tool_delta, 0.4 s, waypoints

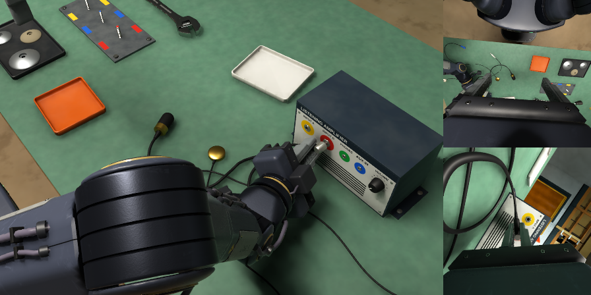R 117 628 489, 54 23 81, -37 -79 48, 11. L -285 316 505, 0 100 0, -63 0 77, 110. Camera 690, -4 78 62, 100 5 0

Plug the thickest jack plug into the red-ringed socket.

R491501508499497500489 L500500500
